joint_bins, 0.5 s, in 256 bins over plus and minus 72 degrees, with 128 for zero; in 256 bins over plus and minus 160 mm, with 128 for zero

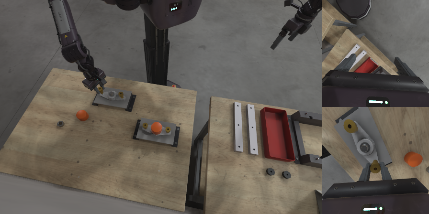R joints 86 133 -119 123 -60 -14 -132, 130 -490 113, 0 -1 -100, 46 -89 1, 27. L joints -29 133 22 101 -67 33 128, 470 373 350, 0 0 -100, 0 100 0, 110. Torso joints 880. Base. Camera 744 -451 896, -40 23 -89, 48 87 1

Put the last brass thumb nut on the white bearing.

126 131 127 127 131 129 120 0 128 128 128 128 128 128 128 255 128 128 128 128
